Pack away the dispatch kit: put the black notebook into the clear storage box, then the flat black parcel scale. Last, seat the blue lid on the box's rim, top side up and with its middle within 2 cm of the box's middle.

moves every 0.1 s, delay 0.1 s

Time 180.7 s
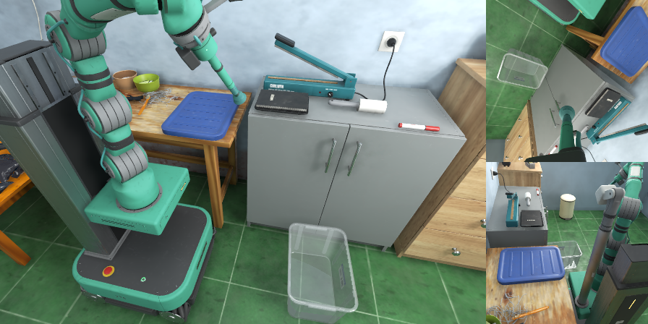C540 R500569389535581547451473583040e404539412

hold
R504502511498497498500
R510507528496493496500
R514510539492489494500
R515510541488487494500
R514510541485487494500
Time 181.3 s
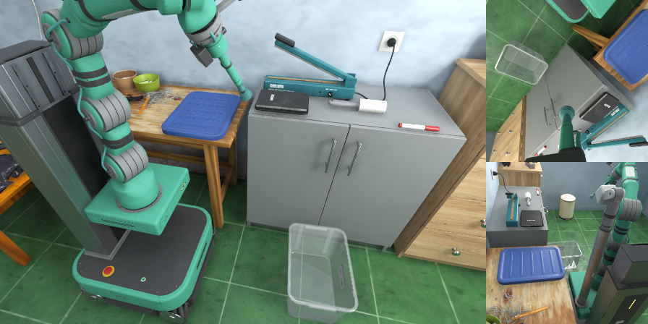C540 R505573404534584543437487577040e399539415

R513509537484486494500
R512508534484486494500
R512508533484485496500
R512508533483484497500
R513509533483483497500
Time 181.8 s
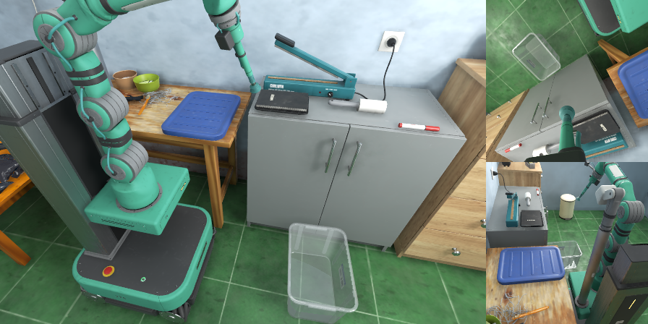C540 R512578423532592523418515555040e397539415

R512509534484482497500
R513510537484480497500
R514510540486477498500
R515510542488475498500
R517512544491474498500
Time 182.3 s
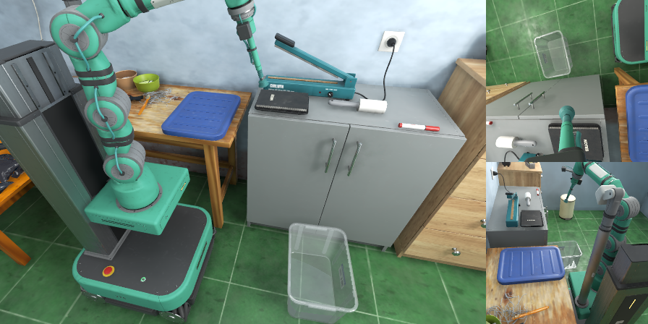C540 R520584445530595508405529512040e407539416

R517512547494473497500
R517513548496473497500
R517512549496474497500
R518513549497476497500
R517513548498479497500
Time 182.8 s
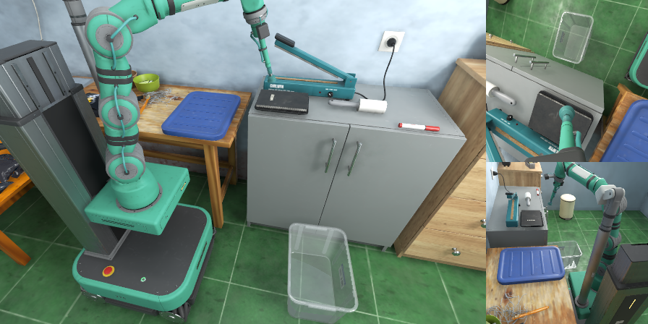C540 R529591472530595512413532462040e421541424

R515511542498484498500
R512508533499489498500
R506503517
R501499504
R500498499501500500500
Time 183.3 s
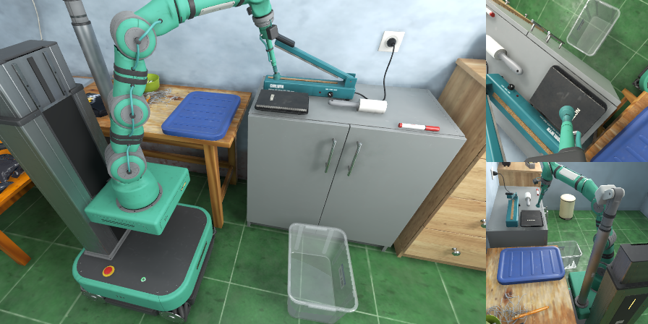C540 R535595486530594515422533447040e429544430

hold
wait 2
R499499499
R499498498
hold
hold
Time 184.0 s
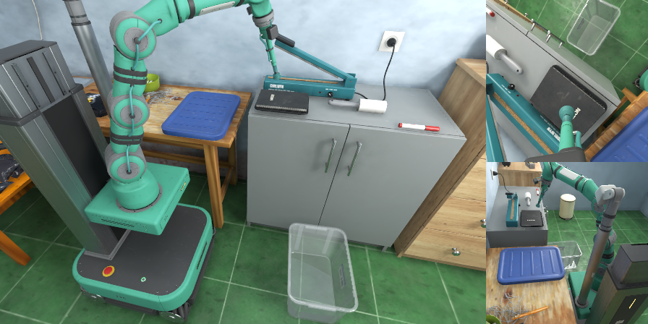C540 R534595486529594515422533447040e429544430

hold
R504515502500499504500
R508532505500499508500
R511543507500499511500
R511542507500499511460
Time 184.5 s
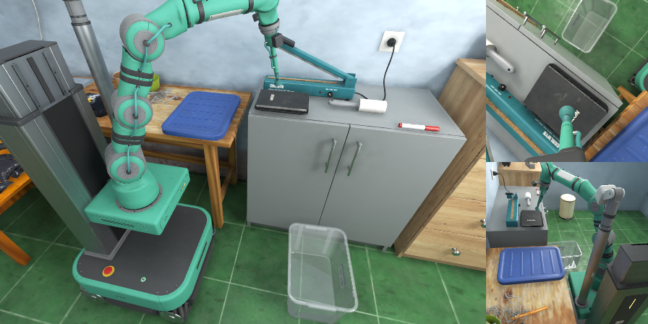C540 R538607488519597515419525446040e438548433

R509536506500499508500
R505527505500500504500
R503520503500500502500
R502517502
R501508501
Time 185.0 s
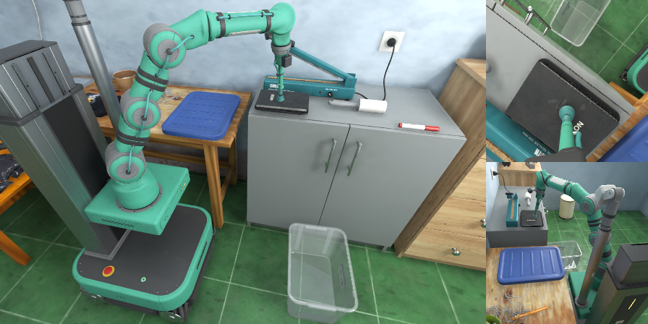C540 R541622491510598515418517445000e447553437

R499503500
hold
hold
R499491498
R499480495501500499500
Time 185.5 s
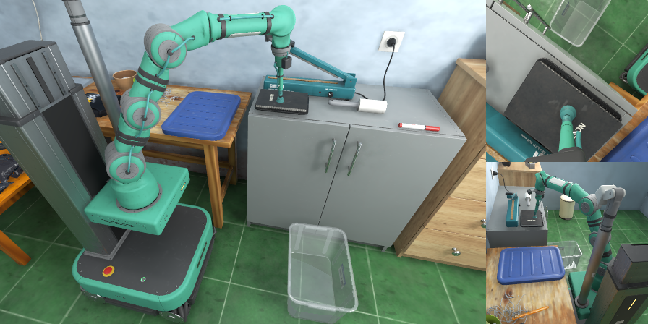C540 R541622491510598514418516445000e447553437

R500467487501501496500
R500463480500501493500
R499465476500500492500
R499473478500500493500
R501485486
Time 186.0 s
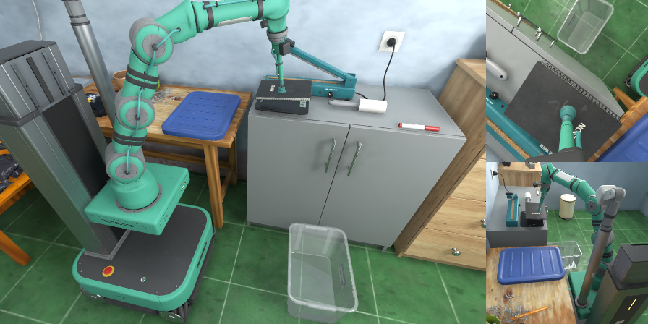C540 R540605481521597515420525446000e438547431

R501494495
hold
R501499500501500499500
hold
hold
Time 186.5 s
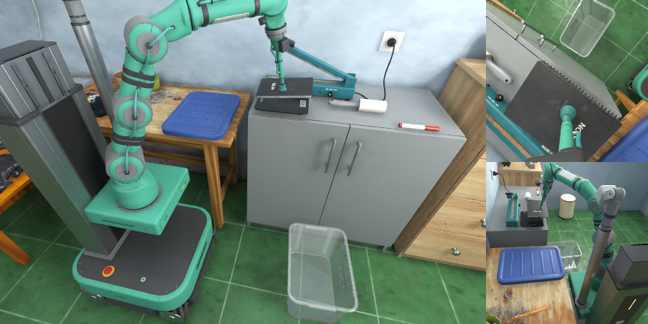C540 R540604479522597515420526446000e437547430

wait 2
R501499501
R501500501
hold
R501499500
hold
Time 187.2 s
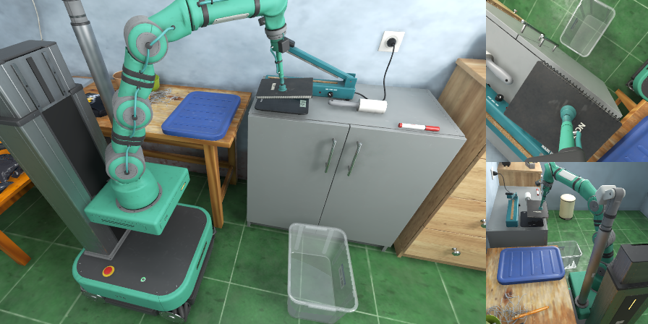C540 R540604480522597515420526446000e437547431

hold
R504500481500503499500
R508501461499506499500
R509501450500508499500
R509503447500510498500
R509502446499512497500
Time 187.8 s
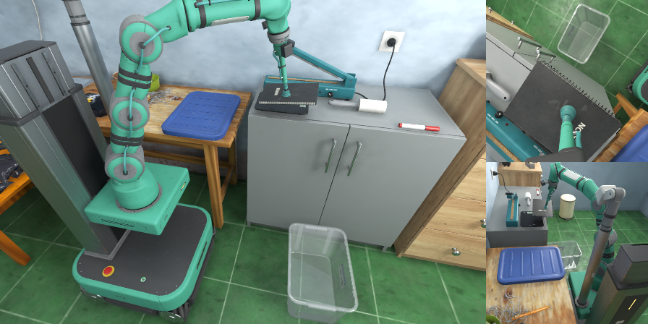C540 R543606463524596512415527454000e434545424

R508504446499512497500
R508507447500513497500
R507510447500514497500
R507515449500514497500
R508521452501515498500
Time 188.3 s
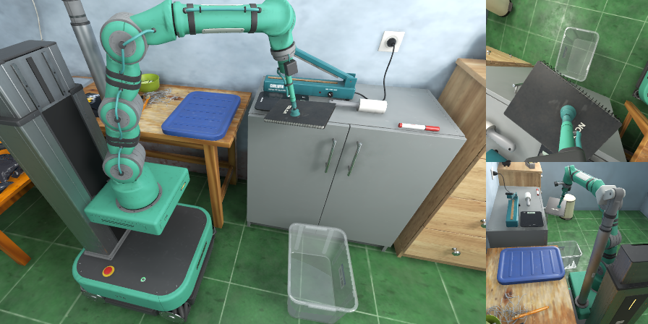C540 R547610434531595505408531476000e428543418

R508530456502516499500
R509536462503516499500
R509542468503515499500
R510545473503516499500
R511547478504516499500
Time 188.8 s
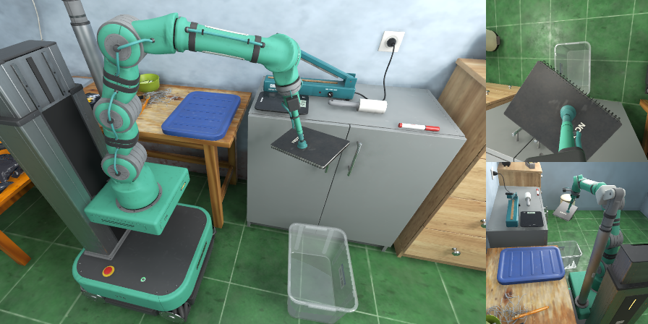C540 R551627414533594501406533503000e431544414

R511549482504516499500
R512550485505516499500
R513550487505516498500
R515550489505515498500
R516550490504515499500
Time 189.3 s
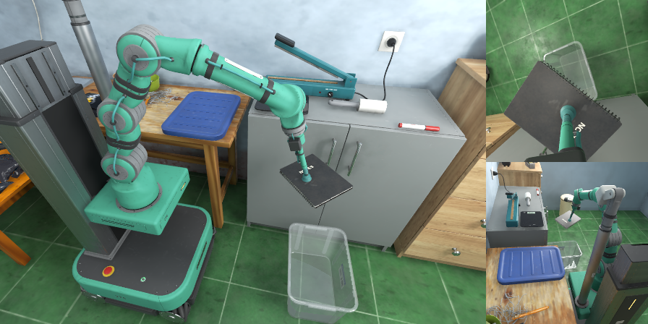C540 R558657404533594498413532537000e445551411

R518550491504515499500
R519549493505514499500
R520550494505513499500
R521549494504513499500
R521549495504512499500
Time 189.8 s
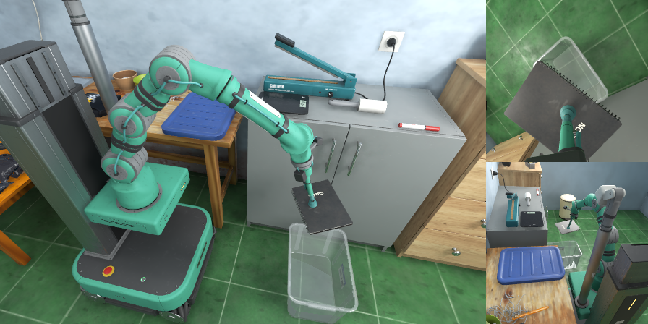C540 R568685399532595498426527562000e464564408

R522549497503511499500
R522549497503510499500
R522548498503509499500
R520542498502507498500
R516534499501505498500
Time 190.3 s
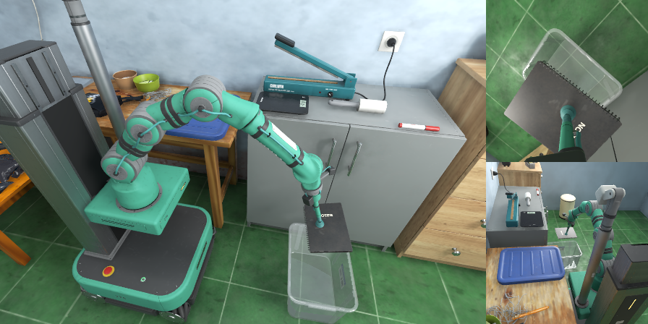C540 R579710397531595498439522576000e478580407

R510518500501503498500
hold
R501498500
R500499500499500500500
hold
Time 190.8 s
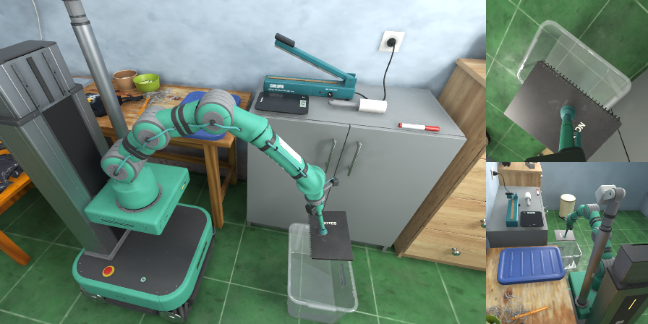C540 R583720397533594498444521580000e483588406

hold
hold
R500503500
R500510500e502507501
R500516500e503512501
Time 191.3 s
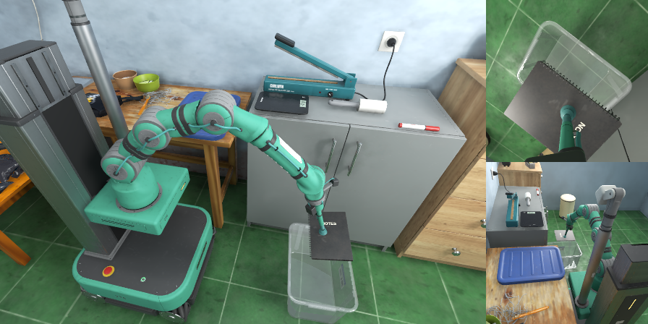C540 R583722397532595497444522580000e484589406

R500512500e501510501
R501507499e500507501
R501505499e500506501
R500506500e500506501
R500505500e499505501
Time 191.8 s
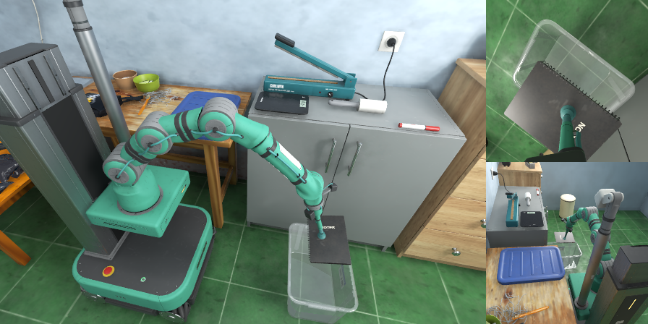C540 R583728397532595497444522580000e484594406

R500504500e499505501
R500506500e499506501
R500506500e499507501
R500509500e500509501
R501508499e500508501
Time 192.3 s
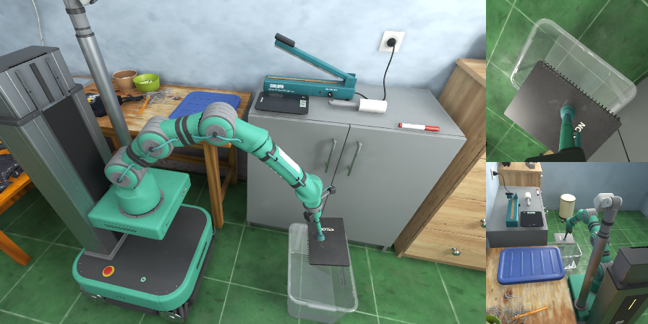C540 R583731397532595497444522580000e484597406

R500506499e500507501
R501506500e499506501
R500507500e500507501
R500507500e500507501
R500506500e499506501
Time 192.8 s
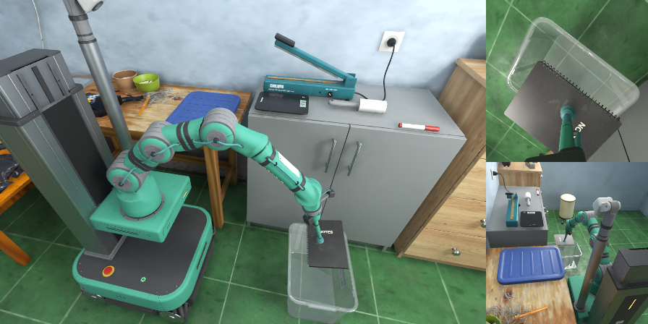C540 R583736397532595497444522580000e484603406

R500507500e500507501
R500506500e500506501
R501505500e500506501
R501506499e500506501
R500505499e499505501
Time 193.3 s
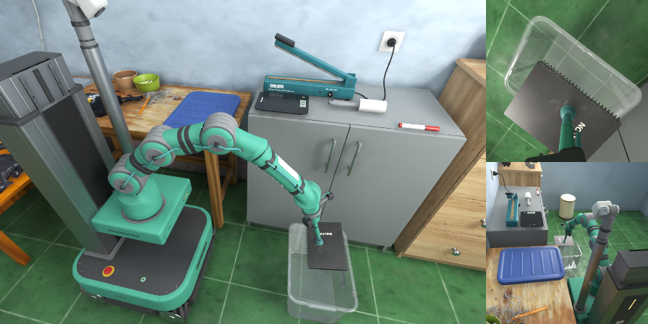C540 R583739397532595497444522580000e484606406

R500504500e499505501
R500505500e499506501
R500508500e500507501
R500506500e500506501
R500505500e499506501
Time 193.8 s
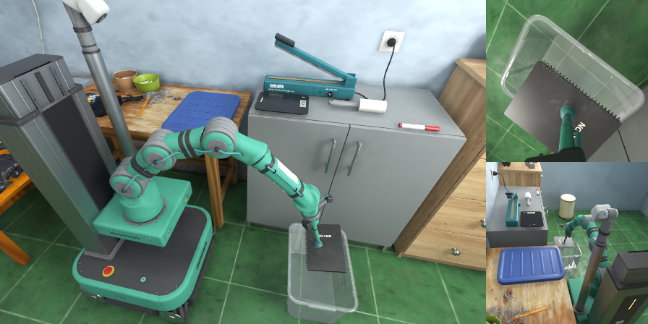C540 R583744397532595497444522580000e484611406

R500506500e499507501
R500508500e500508501
R501505499e499506501
Re498504501
R500499500
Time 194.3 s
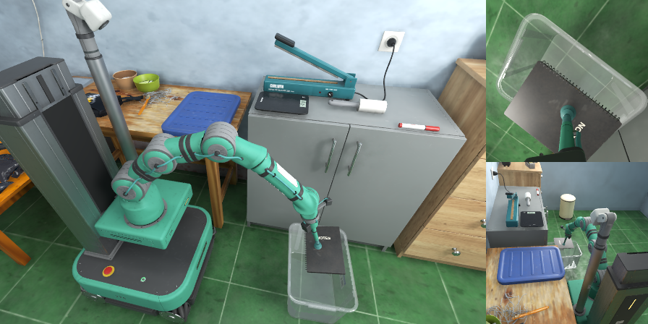C540 R583747397532595497444522580000e484614406

Re499500501
hold
hold
R502510496499500502500
R503528492498500505500
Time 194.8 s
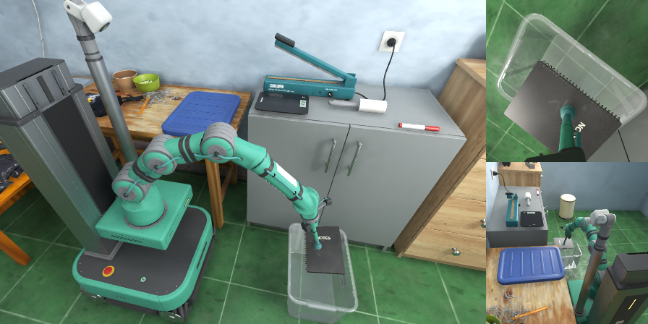C540 R584748397531595497443521580000e485616406

R503544490497500507500
R503549490497501506500
R503551491497501504500
R502553493498500503500
R502553496499500502500
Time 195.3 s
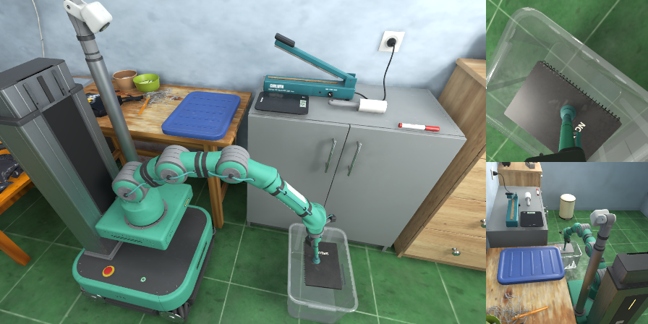C540 R585773392520598493442518579000e494636405

R501552498
R501552500
R500553500
R500551500
R500549500
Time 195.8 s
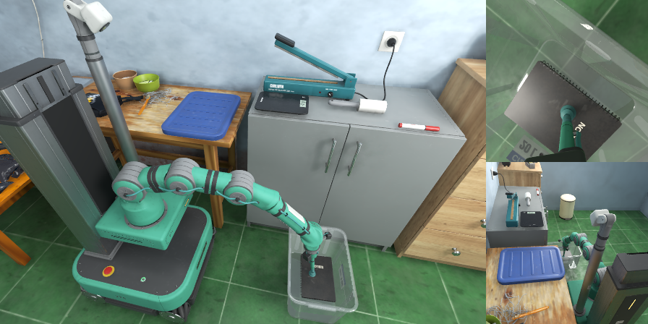C540 R585805391518598492441517579000e498668405

R501544500
R501538500
R501530500
R500523500
R501514499
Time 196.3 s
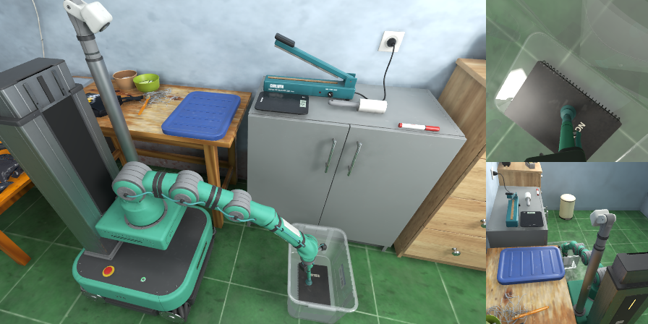C540 R585824391518598492441517579000e496688405

R501506500
hold
hold
R500504500500500499530
hold
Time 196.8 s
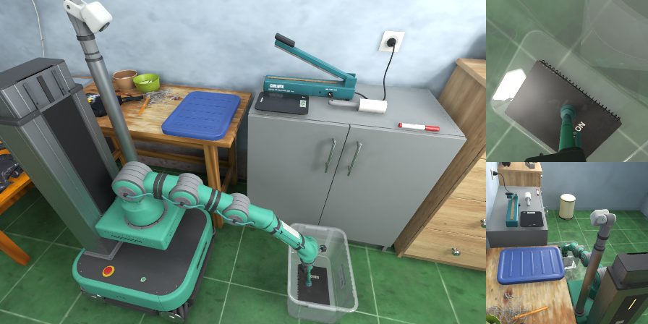C540 R585826391517598493441516579000e495694405

hold
hold
hold
R499499500
R499498500
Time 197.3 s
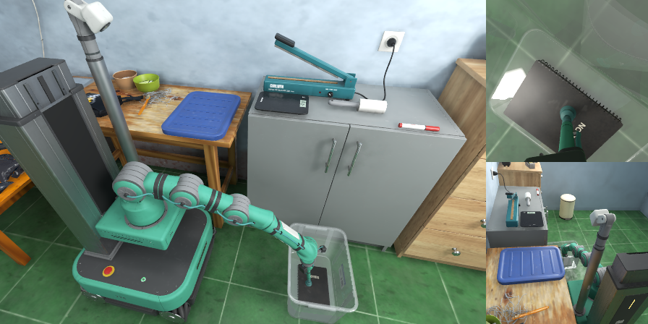C540 R585827391518598493441517579040e495694405

R498488500
R498476501
R499467502
R496464503
R496460504
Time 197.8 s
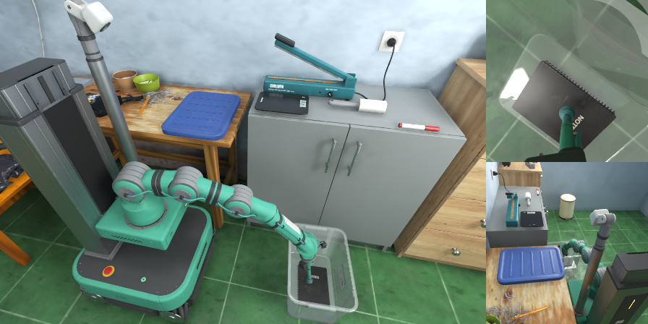C540 R584817392519598492442517579040e497681405

R495458505500499501500
R494456506500497501500
R493455507500496500500
R493455508500495498500
R492455508500494498500
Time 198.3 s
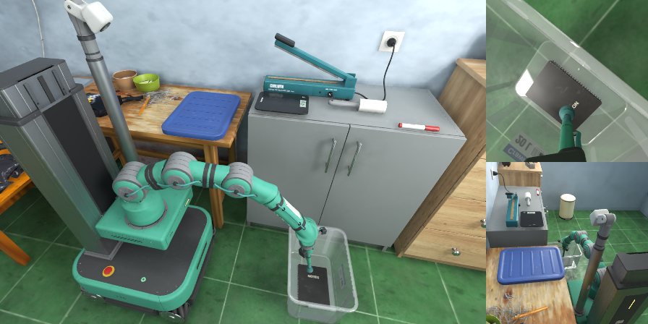C540 R581791396521597493437519576040e496649407

R491454509500493497500
R490453510500492496500
R490451511500492496500
R490449512499491496500
R488448514498490496500
